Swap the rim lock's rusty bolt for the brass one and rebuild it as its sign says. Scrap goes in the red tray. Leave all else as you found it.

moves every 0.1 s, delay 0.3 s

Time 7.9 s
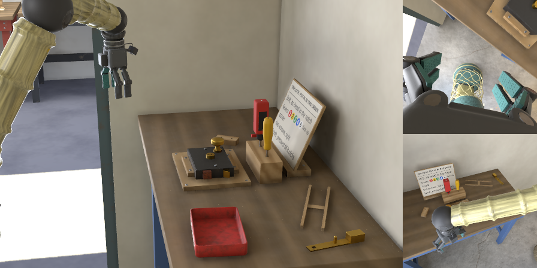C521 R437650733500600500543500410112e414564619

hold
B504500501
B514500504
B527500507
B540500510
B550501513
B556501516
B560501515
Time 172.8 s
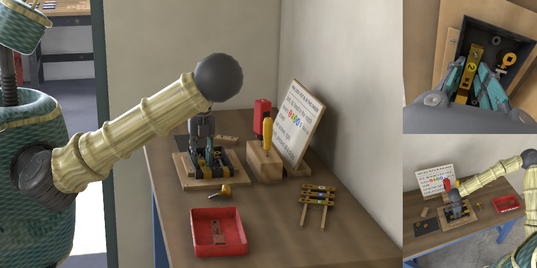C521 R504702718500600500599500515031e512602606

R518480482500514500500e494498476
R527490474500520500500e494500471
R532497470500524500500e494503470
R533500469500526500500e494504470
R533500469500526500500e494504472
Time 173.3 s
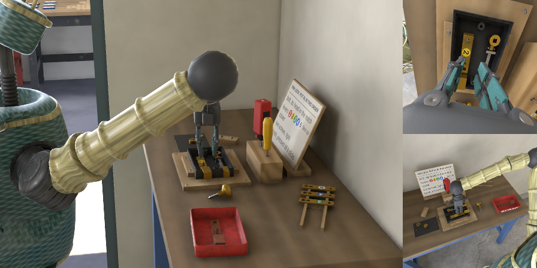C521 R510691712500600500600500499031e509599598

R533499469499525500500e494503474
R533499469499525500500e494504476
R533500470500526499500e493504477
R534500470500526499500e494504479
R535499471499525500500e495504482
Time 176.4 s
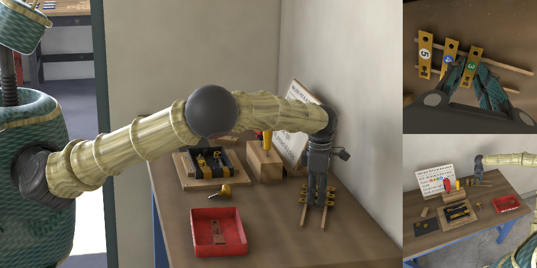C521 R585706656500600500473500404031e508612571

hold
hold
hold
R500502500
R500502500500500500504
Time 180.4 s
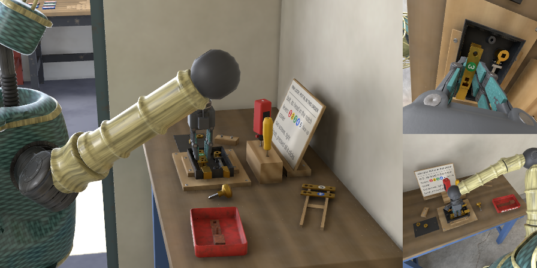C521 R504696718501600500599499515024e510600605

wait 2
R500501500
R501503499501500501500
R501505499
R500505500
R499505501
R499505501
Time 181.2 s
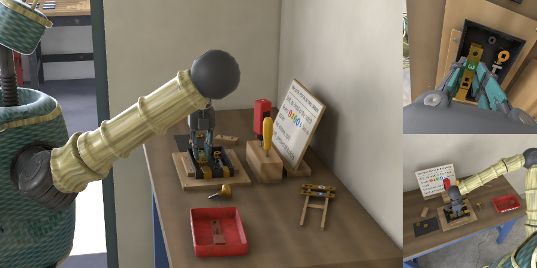C521 R504697718500600500599500515024e511601604

R500505500
R500505500
R500505500
R500505500
R500500500
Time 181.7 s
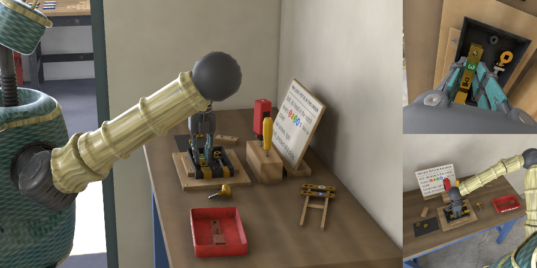C521 R504700718500600500599500515024e512602605

hold
hold
hold
hold
hold
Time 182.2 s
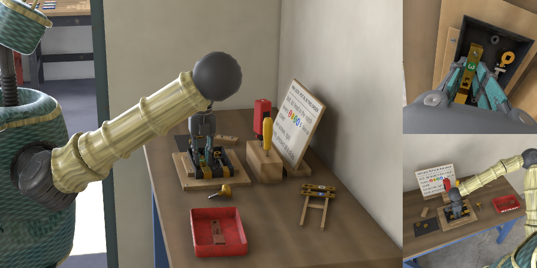C521 R504701718500600500599500515024e512602605

R499500500500500500510
R499500500500500500507
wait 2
R500498500
R500490500
R501479500500501500500
R508476492500507500500
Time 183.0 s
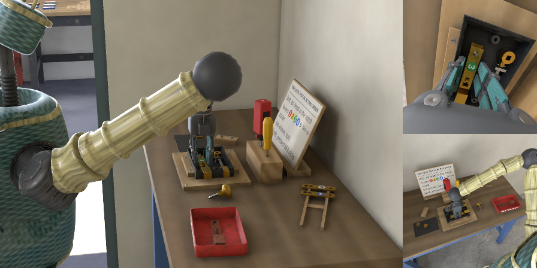C521 R504701718500600500599500515031e512602605

R519479482500515500500e493496476
R528487473500522500500e494501470
R533495469500525500500e494503469
R533499468499527500500e494503470
R534500468499527500500e493503472
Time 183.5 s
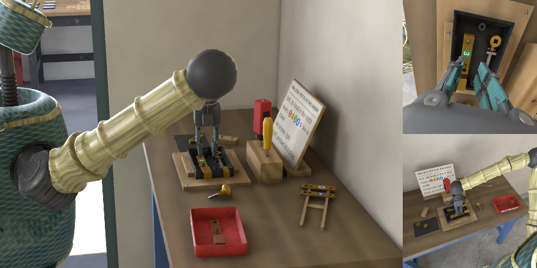C521 R510691712500600501600500499031e508599599

R534500468499527500500e493503473
R534500468500527499500e493503475
R535500469500527499500e493503477
R535500470499527500500e494504481
R537499473499527500500e495503486
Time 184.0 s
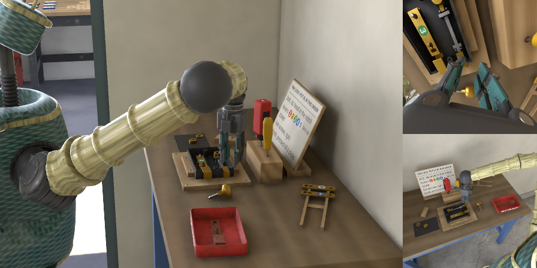C521 R529691694499600501587501450031e505601582

R539499476499527499500e497501491
R541499480499527499500e499500497
R543500483499527499500e501500502
R545500486500527500500
R546500488500527500500
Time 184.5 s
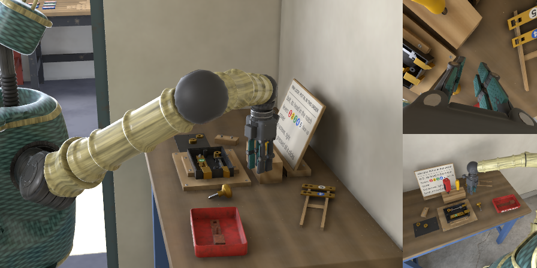C521 R549691679500600500551501414031e502603572

R546500489499527499500
R546500489499527499500e507501515
R543502490500525499500e509504514
R538507491500521499500e509504514
R525511495500514499500e507504511
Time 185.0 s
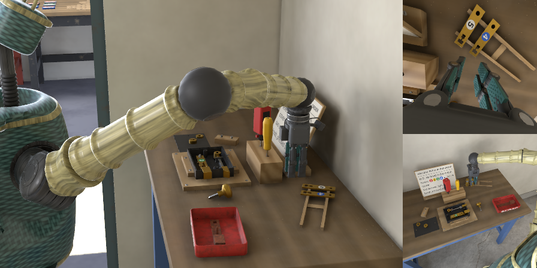C521 R574691670499600500501500400031e504603576

R510514498500506499500e505505506
R502509500500502499500e502502502
Re501501501
hold
hold
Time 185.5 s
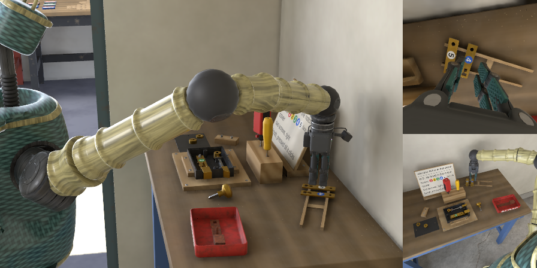C521 R588696666500600500474500404031e508606582

hold
hold
R499509503
R500518504
R501520504
R500517502
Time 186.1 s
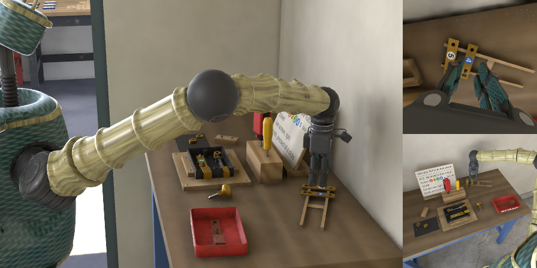C521 R588697667500600500473500404031e508606582

R499512501e505506501
R499508501e504505500
R500504500e502502500
Re500500500
hold
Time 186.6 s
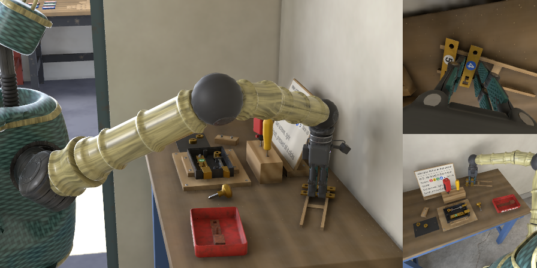C521 R588706668500600500473500404031e511609584

hold
R499500500499500500486
hold
R500500501
hold
hold
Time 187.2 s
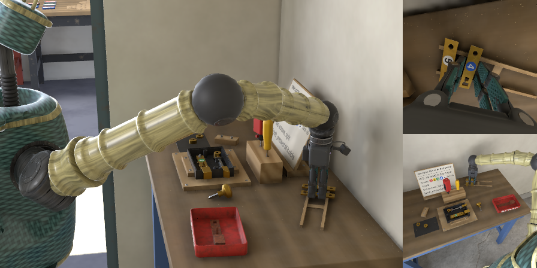C521 R588706668500600500473500404028e511609585

hold
R499489501500500500504
R497476501500499500500e494494495
R490467501500495499500
R482467501500491500500
R469474503500484500500
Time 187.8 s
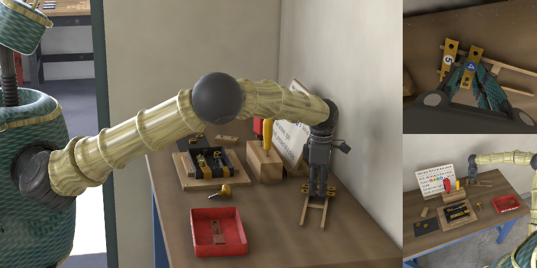C521 R588704668500600499474499404024e511608585

R458485503500478500500e488495477
R452493503500475500500e490500475
R451498503500475501500e491502478
R452500505499474501500e492503481
R452500506499474501500
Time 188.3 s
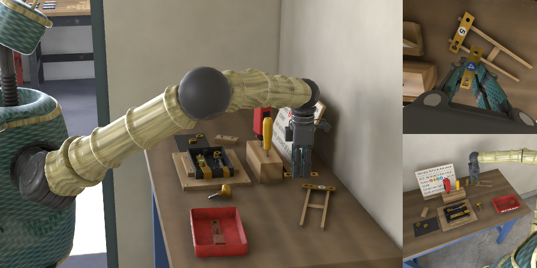C521 R573691669501600500502500400024e504603576

R454500509500474501500
R457500514500474501500
R460500520500474501500e502500505
R463500526500474501500e505499510
R466501530500475501500e508497519
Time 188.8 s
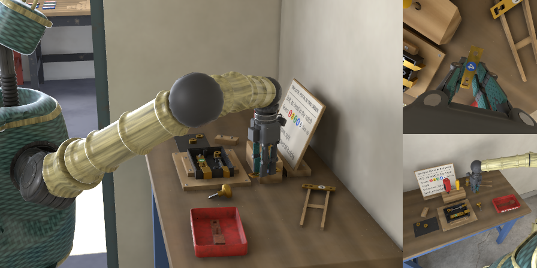C521 R547690673501600500549500413024e500603567

R468500534500475500500e509495525
R469500536500474500500e509495528
R469500536500474501500e509495530
R470501536500474501500e509496530
R470501536501474500500e508497531
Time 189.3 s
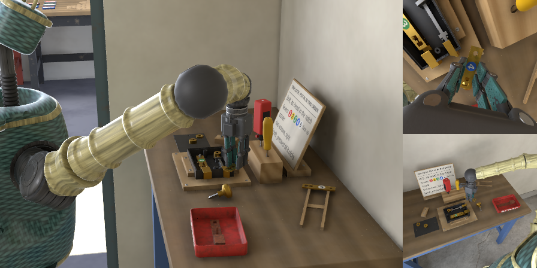C521 R528690689501600500584499446024e502601574

R469500536501475500500e507497532
R470501535500475501500e508498533
R474506531500478501500e508500532
R479511525500482500500e508503527
R487513515501489500500e507505517
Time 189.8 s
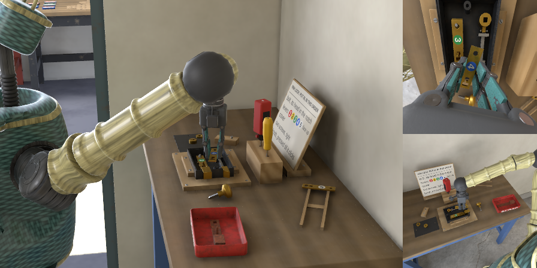C521 R512690708501600500600499492024e506598592

R495513506
R499509501501499501500
hold
R500499501500500500500
hold
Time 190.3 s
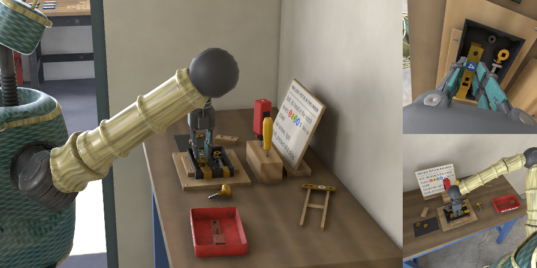C521 R504697718500600500599500515024e510599604

hold
hold
R500501500
R500503500
R500504500
R500505500
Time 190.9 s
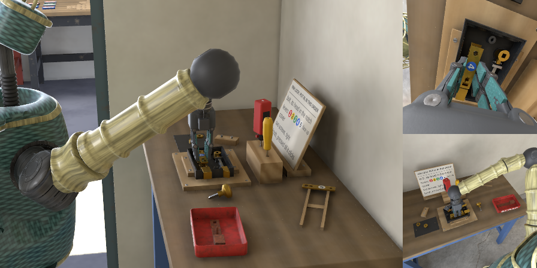C521 R504697718500600500599500516024e510600604

R500505500
R500504500
R499504500
R499505500
R500504500
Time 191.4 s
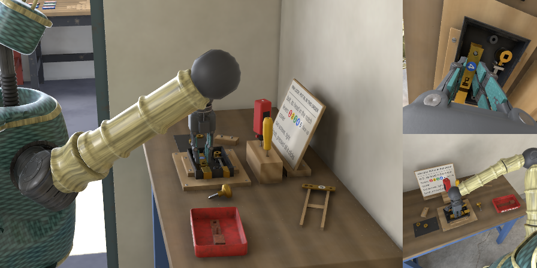C521 R504699718500600500599500516024e511600605

R500500500
hold
hold
hold
hold
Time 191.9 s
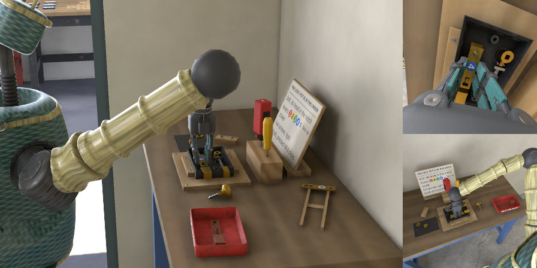C521 R504700718500600500599500516024e511600605

hold
R500499501500500500510
R500499501499500500507
hold
hold
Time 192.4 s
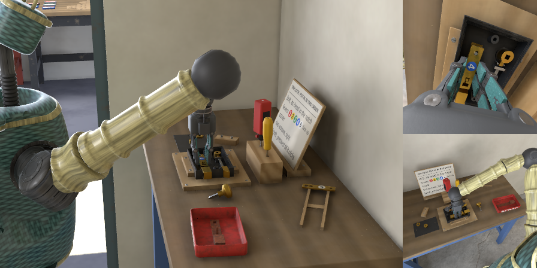C521 R504700718500600500599500516024e511600605

R500496499
R500485499500501500500
R504477495500504500500
R515478485500512500500e493495478
R526485475500520500500e494500470
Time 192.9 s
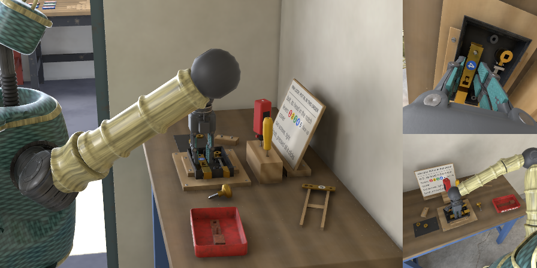C521 R504699718500600500599500515031e511600606

R532493469500525500500e493502468
R533498468500527500500e493503469
R534499468500527499500e494503471
R534500468500527499500e494503473
R534500467499527500500e493503474
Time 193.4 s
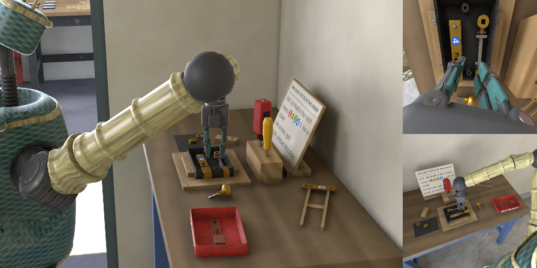C521 R516691706500600500598500483031e507598593

R534500468499527500500e493504477
R535499470500527500500e493504480
R537499473500527499500e495502485
R539500478499526499500e498501493
R542500485499526500500e501500502
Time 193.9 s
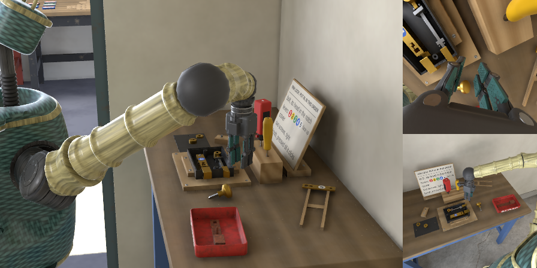C521 R535691688499600500577501436031e503601577

R545500492499527500500e504499511
R546500497499527499500e506497517
R548500500500527499500e508497522
R549499502500527499500e509498526
R549500503500527499500e511501529
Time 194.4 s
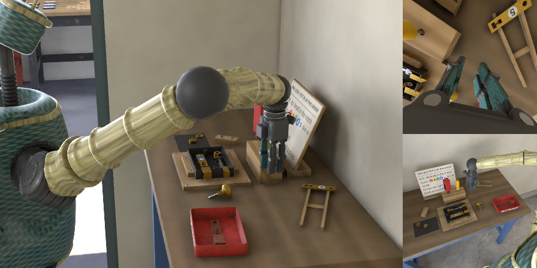C521 R558691678499600500536500407031e503602575

R548502504500525499500e511503529
R542507503500522499500e512505527
R531511503500517499500e511507521
R517514502500510499500
R505512502
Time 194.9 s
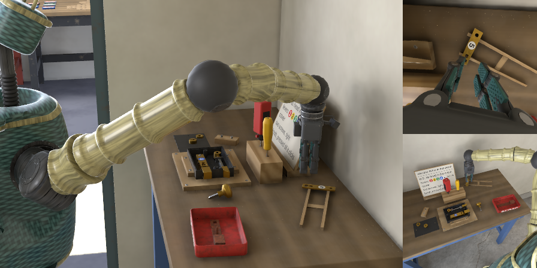C521 R584691678499600500486500401031e508602588

R500506502
hold
hold
hold
R499509502
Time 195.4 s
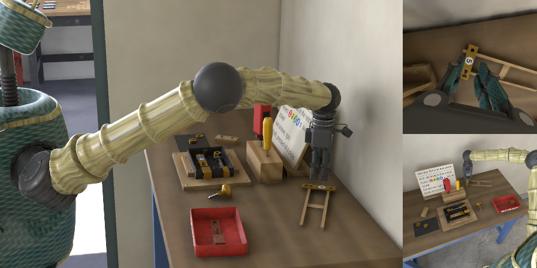C521 R591697678500600500474500404031e512605595

R500517503
R500520503
R500517502e505507501
R499512501e504506499
R499508500e502504500
hold
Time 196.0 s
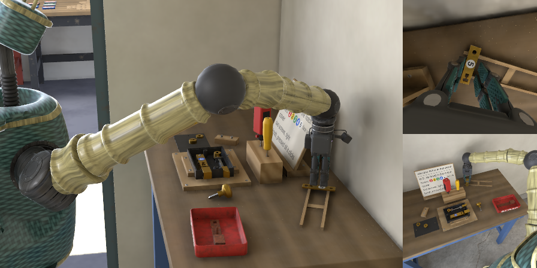C521 R591703679500600500474500403031e513607596

R500501501500500500486
hold
hold
R499502500
hold
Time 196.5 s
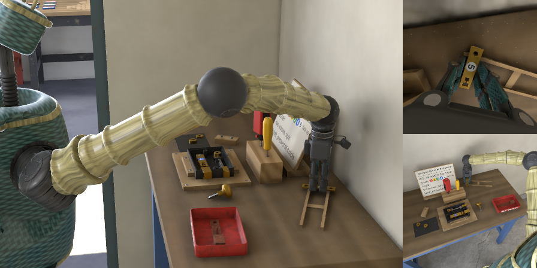C521 R591706680500600500474500403030e514608596

hold
R499490500500501499504
R497477500
R491466501500500500500e491487493
R482465501e488485489
R467474501e484482485
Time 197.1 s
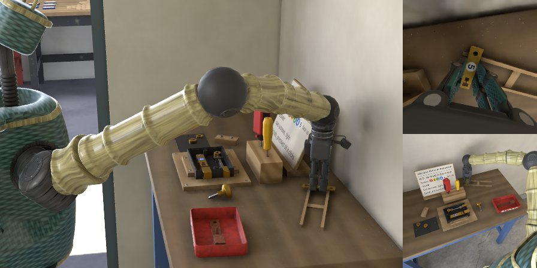C521 R591705680500600500473500404024e514608596

R452484501e481481481
R444491501e480482480
R440496502e480483481
R438500503500499501500e481485483
R438500503500497501500e482487486
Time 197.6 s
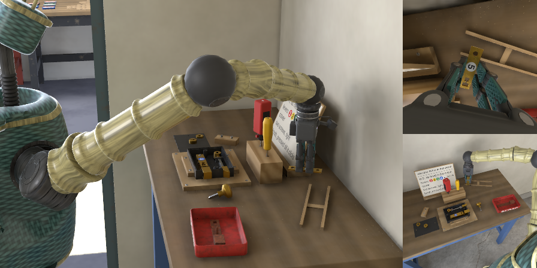C521 R577691680501600500473500404024e506598589

R443500507500490501500e487491490
R450500512500483501500e494495496
R460500516499477501500e501500501
R469500517499474501500
R476500517500474501500
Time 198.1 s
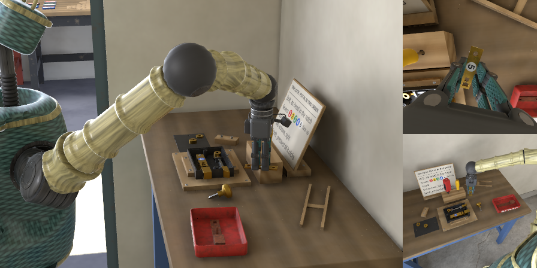C521 R545690682501600500480501402024e496590581

R480500518501474501500
R482500517500474501500e510508507
R484500517500474500500e510508507
R485500517500474500500e509506508
R484500517500473500500e508505510
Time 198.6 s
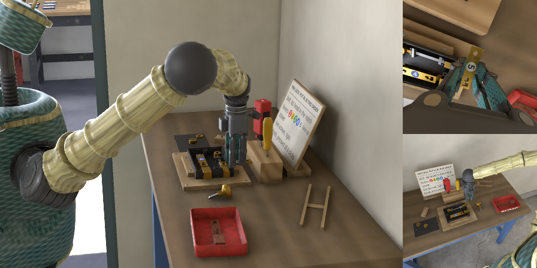C521 R528690691500600500527500404024e497591583

R484500517500473500500e508505510
R484500517500474500500e508506510
R485499517500474500500
R485500516500474500500
R484500516500474501500
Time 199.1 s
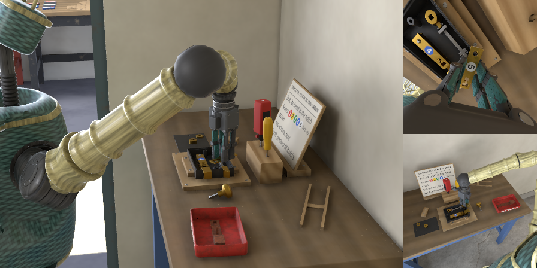C521 R520690701500600499571499429024e502594589

R484500516500474501500e509507512
R485499517501474500500e509507512
R485501517501475500500e508506514
R484505516500475500500e508507516
R486510515500477500500
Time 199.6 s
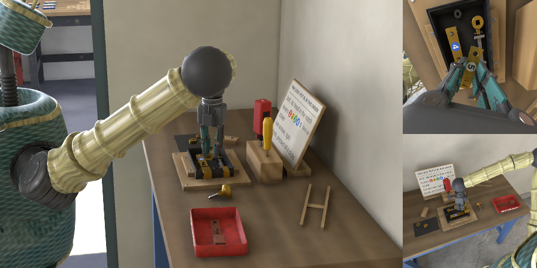C521 R511690710500600499596500472024e506596596

R492513510500485500500
R496514504500494500500
R498508501
hold
hold
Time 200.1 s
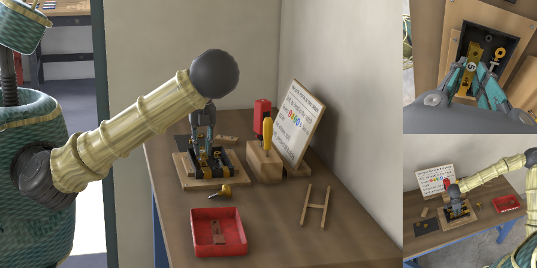C521 R504694718500600499599500514024e510600604

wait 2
R500501500
R500502499
R500504499501500501500
R500504499
R500505500500500500500
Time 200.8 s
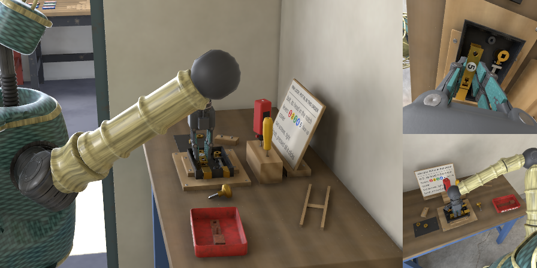C521 R504697718500600500599500515024e511600605

R500504501
R499504501
R500504500
R500500500
hold
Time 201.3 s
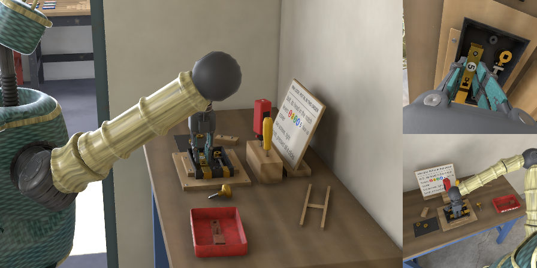C521 R504699718500600500599500515024e511601605

hold
hold
hold
hold
R499500500500500500510
R499500500500500500507
